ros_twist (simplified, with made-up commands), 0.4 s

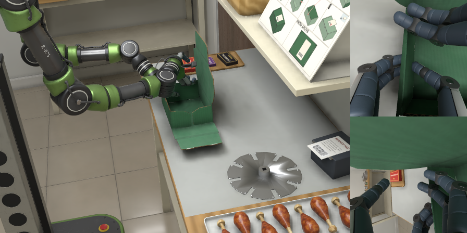R 588 142 112, 54 64 -54, 0 -64 -77, 56, tips 0 -44 146, 12 35 146, -12 23 144. L 527 119 40, 68 -1 -73, -2 -100 0, 9, tips 0 12 142, 12 -15 145, -12 -13 144. Base. Camera 288 -1529 996, 11 84 -54, 98 -18 -7

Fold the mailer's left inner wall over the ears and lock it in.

right_twist: {linear: {x: 0.001, y: -0.001, z: -0.001}, angular: {x: 0.00, y: 0.00, z: 0.00}}
right_gripper: {position: 0.098}
right_thumb: {thumb_x: 0.000, thumb_y: 0.000, thumb_z: 0.000}
right_index: {index_x: 0.000, index_y: 0.016, index_z: -0.003}
right_middle: {middle_x: 0.000, middle_y: 0.032, middle_z: -0.015}
left_twist: {linear: {x: 0.000, y: 0.000, z: 0.000}, angular: {x: 0.00, y: 0.00, z: 0.00}}
left_gripper: {position: 0.000}
left_thumb: {thumb_x: 0.000, thumb_y: -0.005, thumb_z: 0.000}
left_index: {index_x: 0.000, index_y: 0.009, index_z: -0.004}
left_middle: {middle_x: 0.000, middle_y: 0.011, middle_z: -0.002}
cmd_vel: {linear: {x: 0.000, y: 0.000}, angular: {z: 0.000}}
